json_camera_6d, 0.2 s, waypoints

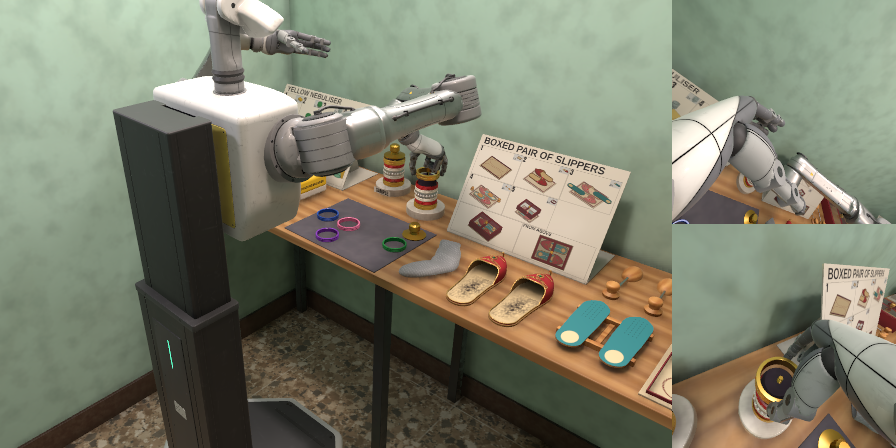R 281 -161 1805, 4 69 72, 99 7 -13, 45, tips 12 9 134, 16 92 136, 7 48 68, -11 46 60. L -58 -491 1640, 86 36 -35, -47 30 -83, 104, tips 9 10 133, 25 -112 135, 6 -113 135, -11 -113 131. Base. Camera 857, -1 -88 -47
{"right": {"position": [0.281, -0.161, 1.805], "rotation": [0.142, -0.722, 0.677, 0.989, 0.073, -0.129], "gripper": 0.045, "thumb": [0.012, 0.009, 0.134], "index": [0.016, 0.092, 0.136], "middle": [0.007, 0.048, 0.068], "ring": [-0.011, 0.046, 0.060]}, "left": {"position": [-0.058, -0.491, 1.640], "rotation": [0.193, -0.882, -0.430, -0.467, 0.302, -0.831], "gripper": 0.104, "thumb": [0.009, 0.010, 0.133], "index": [0.025, -0.112, 0.135], "middle": [0.006, -0.113, 0.135], "ring": [-0.011, -0.113, 0.131]}, "base": [0.000, 0.000, 0.000]}

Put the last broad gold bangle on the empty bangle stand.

{"right": {"position": [0.280, -0.147, 1.813], "rotation": [0.140, -0.723, 0.676, 0.989, 0.073, -0.127], "gripper": 0.030, "thumb": [0.012, 0.021, 0.133], "index": [0.017, 0.080, 0.135], "middle": [0.007, 0.048, 0.068], "ring": [-0.011, 0.046, 0.061]}, "left": {"position": [-0.058, -0.491, 1.640], "rotation": [0.193, -0.882, -0.429, -0.468, 0.302, -0.831], "gripper": 0.104, "thumb": [0.009, 0.010, 0.133], "index": [0.025, -0.112, 0.135], "middle": [0.006, -0.113, 0.135], "ring": [-0.011, -0.113, 0.131]}, "base": [0.000, 0.000, 0.000]}
